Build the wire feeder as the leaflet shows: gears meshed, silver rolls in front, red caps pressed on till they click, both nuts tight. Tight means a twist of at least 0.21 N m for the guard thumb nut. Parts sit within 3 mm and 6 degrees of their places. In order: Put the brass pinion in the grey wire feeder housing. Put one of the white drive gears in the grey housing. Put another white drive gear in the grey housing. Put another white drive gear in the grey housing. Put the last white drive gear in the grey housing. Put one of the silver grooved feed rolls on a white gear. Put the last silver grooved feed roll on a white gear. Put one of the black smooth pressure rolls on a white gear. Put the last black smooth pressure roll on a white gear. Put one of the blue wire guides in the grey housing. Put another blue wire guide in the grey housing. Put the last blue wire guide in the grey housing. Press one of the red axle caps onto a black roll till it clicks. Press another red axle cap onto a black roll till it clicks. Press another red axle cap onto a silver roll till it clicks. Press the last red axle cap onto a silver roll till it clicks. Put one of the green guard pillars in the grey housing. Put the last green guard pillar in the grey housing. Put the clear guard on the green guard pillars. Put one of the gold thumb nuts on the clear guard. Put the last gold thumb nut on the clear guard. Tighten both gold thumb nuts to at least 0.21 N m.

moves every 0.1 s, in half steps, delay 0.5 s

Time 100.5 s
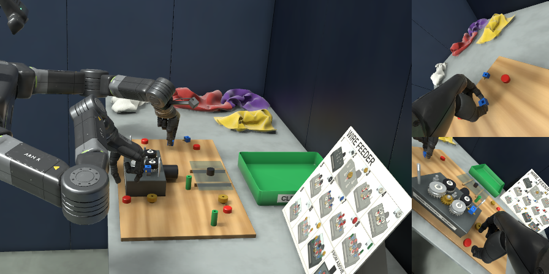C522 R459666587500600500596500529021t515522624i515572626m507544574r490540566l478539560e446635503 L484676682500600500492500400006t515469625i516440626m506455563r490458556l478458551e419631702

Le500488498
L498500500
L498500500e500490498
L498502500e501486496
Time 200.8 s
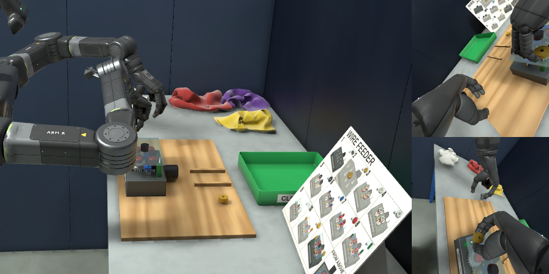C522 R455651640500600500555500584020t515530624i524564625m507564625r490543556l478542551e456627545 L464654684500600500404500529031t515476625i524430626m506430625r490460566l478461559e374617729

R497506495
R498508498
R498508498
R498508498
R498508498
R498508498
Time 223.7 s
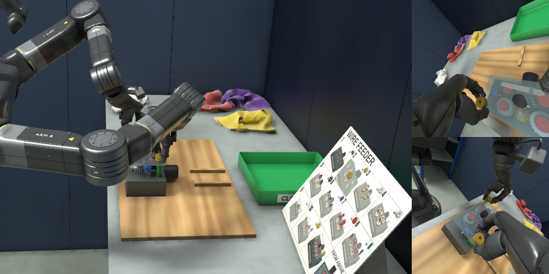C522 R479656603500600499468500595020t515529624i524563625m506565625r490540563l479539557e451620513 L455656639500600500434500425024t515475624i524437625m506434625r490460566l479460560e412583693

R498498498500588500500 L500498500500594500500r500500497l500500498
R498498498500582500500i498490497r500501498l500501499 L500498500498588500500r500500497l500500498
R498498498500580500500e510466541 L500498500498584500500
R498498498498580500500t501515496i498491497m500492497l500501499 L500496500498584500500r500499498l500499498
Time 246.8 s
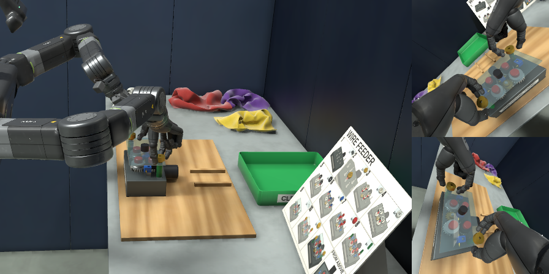C522 R479656603500600500528500596035t515522624i524571625m507571626r490541566l478539560e447610506 L455657639500600499402500481034t515478624i523429625m506429626r490459566l479461560e406604711

R498496502500438500500t500505500i500495500m500499500 L496494499502432500500t500495500i500505500m500506500e505434427
R496500499500472500500t500504500i500494500 L498498502502470500500t500495500i500505500m500503499
Rt500504500i500494500 L498498502t499500500i500505500m500501499
R498498500500506500500t500503499i500498499m499496498 L498498500500506500500i500505500
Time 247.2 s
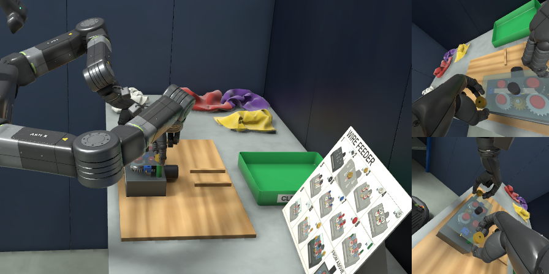C522 R479657602500600500461500592029t515524624i524569626m507568626r490541566l478539560e452620516 L455657639500600499439500421029t515475624i523431625m506432626r490459566l479461560e417592693

R500498500498540500500t501510497i499496498m499492497r500500498l501500498 L498498500500542500500t500497499i500501500m500502499
R500500500498576500500t502517495i498492497m499490497r500500497 L498498500500580502500t501489498i499503499m500506499r500500499l500500499e469502557
R498498500500596498500t502518494i498491497l501500497 L496498499500604500500t501482495i499505498m500509497r500500497l500500497
R498496500500602498500t502517495i498490497m500491497r500500497 L496498501500608500500t501479493i499508497m499510496
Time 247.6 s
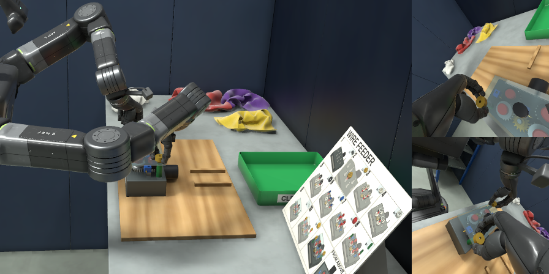C522 R479656603500600501436499577023t515528625i524564626m507567626r490541566l478539560e454621524 L455657639500600501467501406023t515473625i524436625m506434626r490459566l479461560e418583683

R500498500500598500500r500500497l501500498 L498498502500606500500t500480494r500500497l501500497
R500498500502596500500r500500497l500500498 L500498502500602500500t499481494i499508497m499511496r500500497l501499497
R500498500502594500500r500500497l500500498e484452480 L499498504498602500500m500510496
R498498498500592500500 L499496504498600500500t498481494i499507498r499500497l500500498
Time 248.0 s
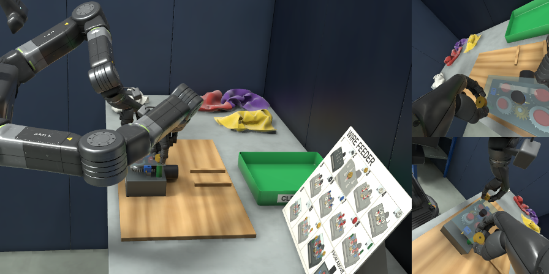C522 R479657602500600500474500597020t515530624i524565625m506565625r490541564l479539558e451619514 L455657639500600500428500431020t516472625i523437625m506435626r490459565l479461559e413584693

R498498500498588500500t501516495r500501497l500501498e503480513 L499496504498596498500r499500497l500500498
R500498500500584498500 L502498502498588498500
R500498498500580500500 L502496502498584498500t497481494r500499497l500499498
R500496498500578500500t500516495r499501498l500501498 L503496503498584500500
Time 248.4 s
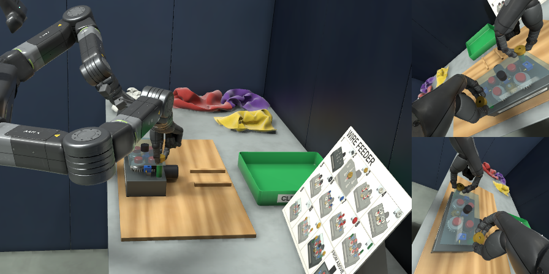C522 R479657603499600500540500591020t516530624i524565625m506565625r490541561l479540555e447612505 L455657639499600501400499496019t517471624i524438625m505436625r491459561l479460555e401592710

R500498498500578500500 L503496503498584500500e506546509
R500498498500582500500 L504496501500588498500t496481494r500499499l500499499e526570502
R500498498500588502500e513468581 L504498501500594498500
R500498498498596502500e511468590 L504498501498602500500
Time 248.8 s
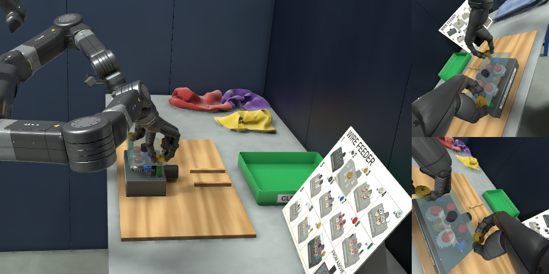C522 R479657603500600501585500553020t516530624i524564625m506565625r490541558l479540553e448608510 L454657639499600501417499556019t517471624i524438625m506436625r490459558l479460553e393600719

R499498496498598500500e506470595 L504496499498606500500r500499499
R499498496498600500500e496458595 L504496499500610500500
R499498496500602500500e488454594 L505496497500610500500e577522435
R499496496500586500500e483456580 L505496497500594500500
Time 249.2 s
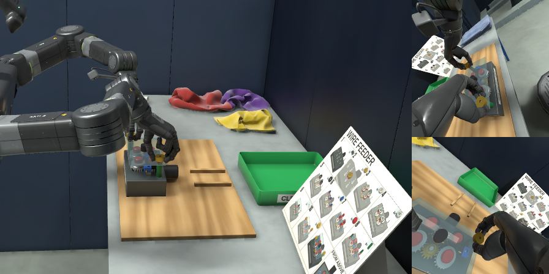C522 R479657603500600501600500499020t515529624i524564625m506564625r490542556l478541551e451603523 L454657639500600501465499594019t517471624i524438625m506436625r490458557l478459551e397612719

R499496496500550500500t500518494m500493498r500501499 L503496497500556500500
L503496495500520500500
R497496495500502500500 Lt495482494i498509497m500511496
hold
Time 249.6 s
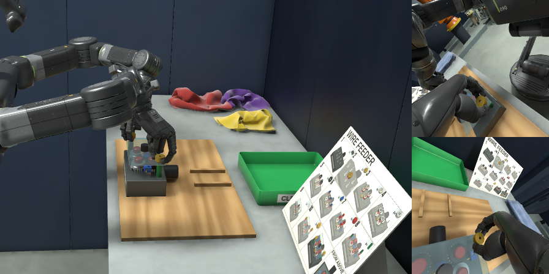C522 R479657603500600500576500435020t515529624i524564625m506564625r490542556l478541551e451595542 L454657640500600500538499593019t517470624i524437625m506435625r490457556l478458551e410616710

R498498498500500500500 L498498498500500500500
hold
hold
hold
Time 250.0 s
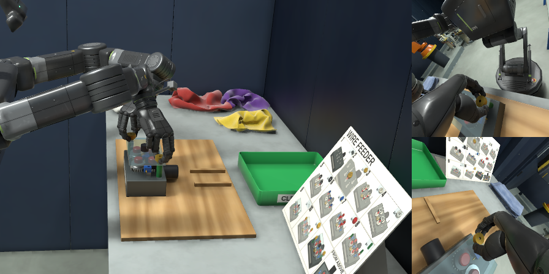C522 R479657603500600500559500419020t515529624i524563625m506564625r490543556l478541551e449592548 L455657640500600500559500580019t517470624i524437625m506435625r490457556l478458551e415617706

R498498498500500500500 L498498498
hold
hold
hold
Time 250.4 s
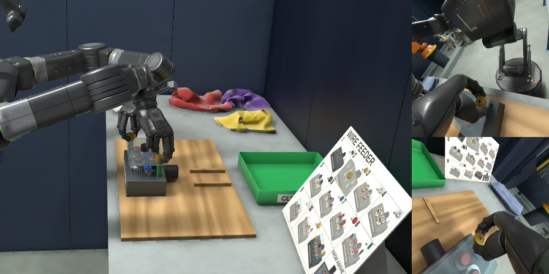C522 R479657603501600500558500419020t514529624i524563625m506564625r490543556l478541551e449593548 L454657640499600500560500580019t515470624i524438625m506435626r490457556l478458551e415617706

hold
R498498498500500500500 L498498498
hold
Lt500482494i499507498
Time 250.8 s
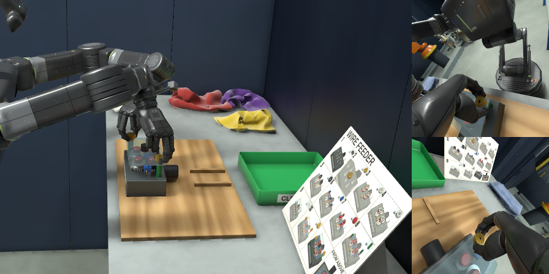C522 R479657603501600499558499418020t514529624i524563625m506564625r490543556l478541551e449593549 L454657640499600500560500580019t514471624i524439625m506435626r490457556l478458551e414617706

Rt503518494
Rt502512497i499494498m500495498 L501498496t501488497i499504499m500508498
R497496495502496500500t500503500i500499500m500499500 L503496495t500497500i500501500m500502500
R497496495502494500500t500499500i500501500m500501500 L506496493500498498500t500501500i500499500m500499500
R497498495t499499500i500501500m500501500 Lt499501500i500499500m500499500
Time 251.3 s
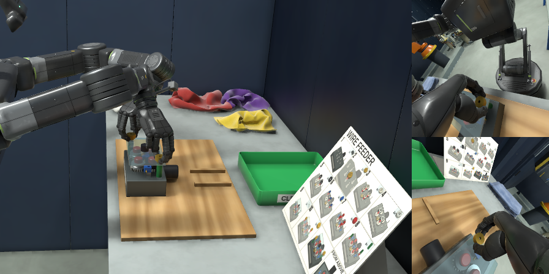C522 R479657603501600499557499418020t514529624i524563625m506564625r490543556l478541551e449593549 L454657640499600500559500580019t513471624i524439625m506435626r490457556l478458551e414618706

R497500497500486500500t499499500i500502500m500502500 L503498495500486498500t499502499i499499499m500498499
R498500498500452500500t499498500i500502500m500503500 L501498496500448500500t499502499i499499499m500498499
R498498498502418500500t500495500i500506500m500506500r500499502l500499502e497488436 L500498498500412500500t500505500i499495500m500495500r500501502l500501501e444492553
R498496498502402500500t501495500r500497503l501497503 L498496500500394500500t501504500i499494500m500496500r500503503l501503503
R497496497500402500500r500498506l501498505 L496496499500394498500i499494500r500502506l501502505
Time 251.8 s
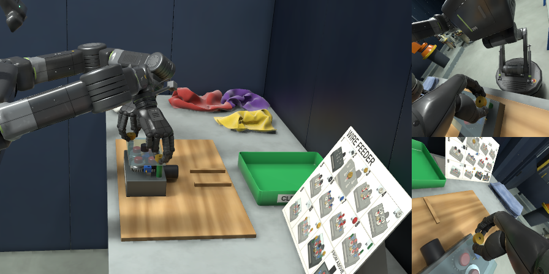C522 R479656603500600500559500420023t515527625i524565625m506565626r490543556l478541551e449593548 L455657640500600500559500581023t514472625i525437625m507433626r490457556l478458551e414617706

R498498498500402500500t501499500r500499504e492510410 L497498497500394500500t502501500i500497500r500501504e435478545
R498498498502404500500 L498498498498396500500i501500500l500500502e447462530
R498498498502412498500t500501500r500500502l500500502 L498496498498404500500m500501500r500500502l500500504
R498498498502416498500r500500502 L498496498498410498500i500501500r500500502e476460505
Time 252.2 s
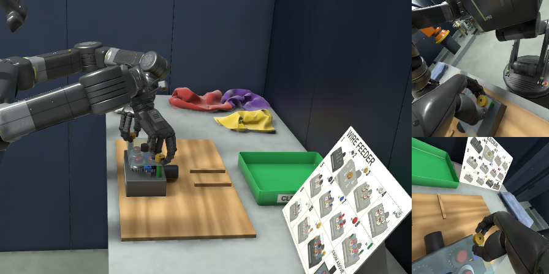C522 R479657603500600500585500448031t514524625i524569625m506570626r490542557l478541552e449591537 L455657640500600500522500598030t513476624i524432625m507430626r490458557l478459551e405616714

R500498498502420500500r500500502l500500502 L498496498500414498500r500500502
R500498498502420500500r500500502e489526447 L498498498500414500500r500500502e510458482
R500498498502420500500r500500502l501500502 L498498498500412500500r500500502
R498498498502420500500r500500502 L498498498500412500500e536458465
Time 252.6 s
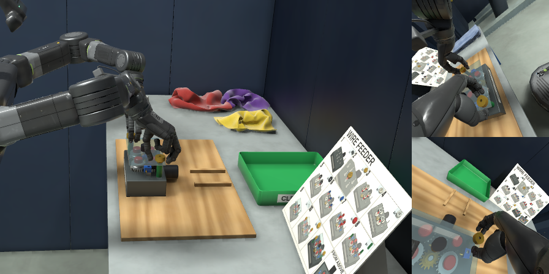C522 R479657603500600500599501513035t515522624i524571625m506572626r490540562l479539556e447594519 L455657640500600500451499587035t515478624i524428625m507428625r490460562l479461556e394610721

R498500498500418500500 L498498498500410500500
R500498500500414498500e514570493 L500498498500406500500
R500498500502410500500e521592507 L498498498500404500500
R498500498500406500500 L498498500502400500500
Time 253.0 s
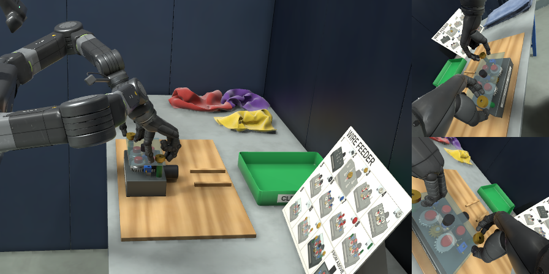C522 R479656603500600500576500565034t515522625i524571625m506572626r490540564l478539558e445599508 L455657640500600500410500543034t515478624i524429625m507429625r490460564l479461559e395602718

R498496498500404500500 L498496500502396500500e564468409
R498496500500400498500t500505500i500495500m500494500 L496498499502394500500t500496500i500504500m500505500e557468406
R498498502500398500500 L496498499500392502500e536444397
R498500502500420500500t500505500i500495500m500494500 L496498499500412502500t500496500i500504500m500506500e522452417
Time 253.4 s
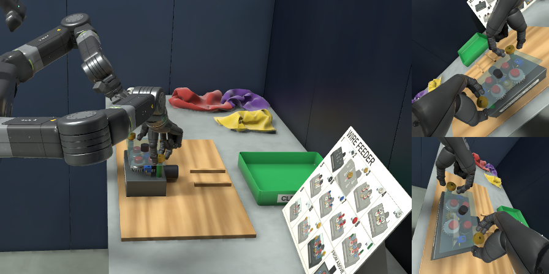C522 R479657603500600500527500596034t515522625i524571625m506572626r490540566l479539560e448613507 L455657640500600499402500481034t515478624i524429625m507429625r490460565l479461559e406595707

R498498502500456500500t500505500i500495500m500494500 L498496500500452500500t500496500i500504500m500506500
Rt500505500i500495500m500497500 Li500504500m500503500
Rt500500499i500499500m500498499 L496498499500498502500t500501500i500504500m499500499
R498498500498520500500t500507498i499497499m500496498r500500499l500500499 L498498498502522502500i500504500
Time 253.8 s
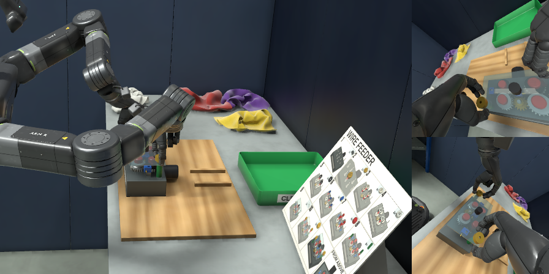C522 R479656602500600500461500592029t515525625i524569625m506569626r490540566l479539560e453620519 L455657640501600500439500421030t515476624i524431625m507431626r490460565l479461559e417587689

R498500500500558500500t501515496i499494498m500492497r500500497l500500497 L498498498500562500500i500502500e478498536
R498498498500588498500t502520494i498492497m500491496 L498498500500594500500t500492499m500505499
R497496497500600498500t502517495r500500497l501500497 L496498501500606500500t501485497i499505498m500509498r500500497l500500498
R498498500500600500500t502517494i498491497m499490496r500500497l501501497 L496498501500608500500t501480494i499508497m500510496l501500497
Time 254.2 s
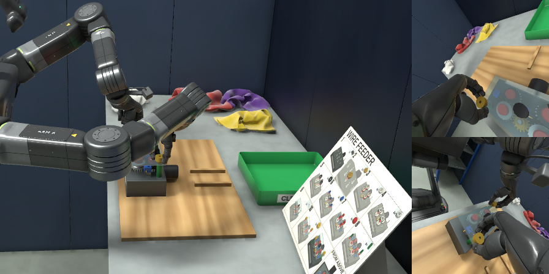C522 R479656603500600500436499577022t515528625i524564626m506565626r490540566l479539560e454620524 L455657640501600500466500406023t515474624i524436625m507435626r490460565l479461559e418584684

R498498500502598500500t503516495 L498498502498604500500r500500497
R498496500502592500500r500500497l500500498e482454472 L498498502498600500500i499508497m500510496r500500497l501499497
R498496500500590500500r500501497l500500498 L500498502498598498500t499482495r500500497
R498496500500582500500 L500498502498588498500l500500498
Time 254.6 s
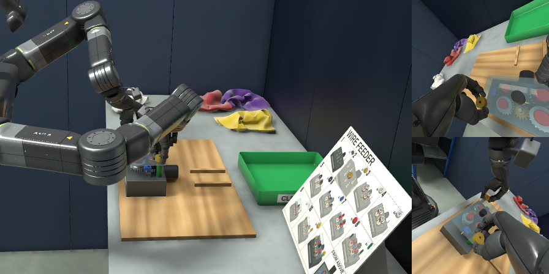C522 R479657603500600500474500597020t515530624i524564625m506565626r490540563l479539557e450618512 L455657639500600500428500430022t516473624i524437625m506436625r490460565l479461559e411585695

R500496500500554498500 L500496502498558498500i498508498r500500497l500500498
R500496500500522498500t501517495r500501498l500501498e503498507
Rt501514496i499493498m500492497 L502498500500504500500r500499498l500499498
Rt500511497i499494499m501494498 L502498500
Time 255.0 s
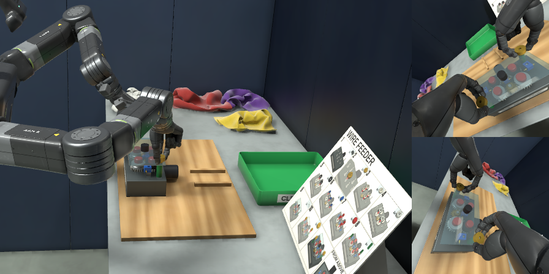C522 R479657603500600500540500592020t515530624i524565625m506564625r490540560l479539554e447610505 L455657639499600500400499495019t517472624i524438625m506437625r490460561l479460556e399593712

Rr499501499l500501499
R498498498500516500500t500512497 L500498502500516500500t498481494r499499499l500499499
R498498500500546502500i499494498 L500498502500548500500e483514515
R498498500500568502500 L500498502500572500500
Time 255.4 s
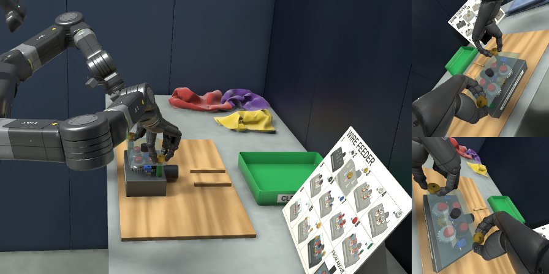C522 R479657603500600500566499575020t516530624i524564625m505564625r490541557l479540552e447608506 L455657639500600500404500529020t517472624i524438625m506437625r491460558l479460553e395597716

R498498500500576500500m499493497r500501500 L500498502500582500500t497481494r500499499
R498498500500578500500 L502498502500584500500e508556512
R498498498498582500500e516474569 L502498500500588500500e525582505
R500498498498588500500 L502498502498592502500
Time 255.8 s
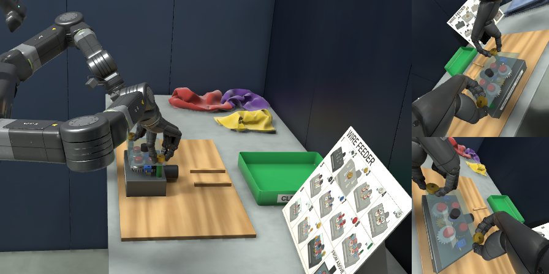C522 R479657603500600501572499569020t516529624i524565626m507565626r490542556l478541551e447607508 L455657639500600500407500537020t517472624i524438625m506437625r490459557l478459552e393598718

R500496498498594500500 L502498502498600502500
R498498498500598500500e511488592 L502498500500606500500
R498498498500600500500t501514496e500470594 L502498498500610500500
R498498498500600500500t500513496m500494498e491458592 L502498498500608502500t497483495r500499499l500500499
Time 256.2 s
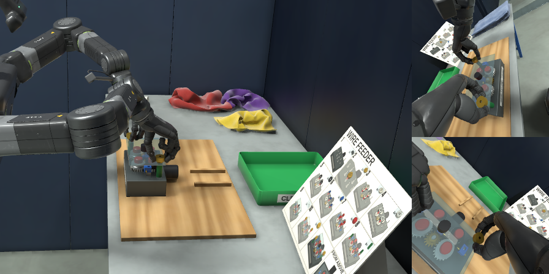C522 R479657603500600501597500523020t515529624i524564625m506564625r490543556l478541551e450603519 L455657639500600501442499581019t517472624i524438625m506437625r490458556l478459551e395609720

R498496498500590500500e485460581 L502498498500596502500
R498496498500554500500t501514496i499494498 L502498498500558500500e544512458
Ri499493498m500493497 L500498498500522500500
Rt501512497i499494499m500494498
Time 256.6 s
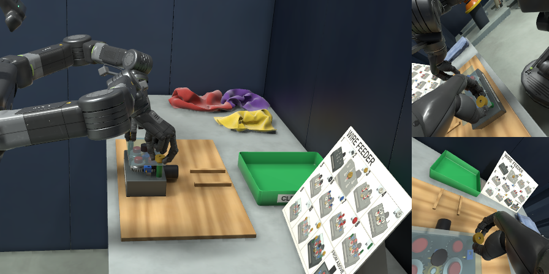C522 R479657603500600501591500458020t515529624i524564625m506564625r490543556l478541551e452598537 L455657640501600501509499600019t516471624i524437625m506436625r490458556l478459551e406616714

hold
R498496498500500500500 L498498498500500500500
hold
hold
